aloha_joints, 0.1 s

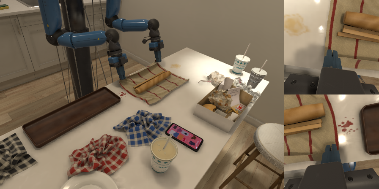R joints -33 -9 114 -12 -87 32, 413 -52 980, 37 0 -93, -1 -100 -1, 3. L joints 13 -15 120 6 -83 -13, 418 272 980, 38 -1 -93, -1 -100 1, 2. Torso joints 838. Base. Camera 1043 -650 1560, -49 61 -63, 73 67 9
[0.227, -0.257, 2.086, 0.096, -1.453, -0.225, 0.02, -0.577, -0.152, 1.995, -0.203, -1.516, 0.561, 0.03, 0.838, 0.000, 0.000, 0.000]

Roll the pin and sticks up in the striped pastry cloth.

[0.227, -0.246, 2.111, 0.096, -1.488, -0.221, 0.04, -0.571, -0.145, 2.023, -0.202, -1.550, 0.550, 0.04, 0.838, 0.000, 0.000, 0.000]
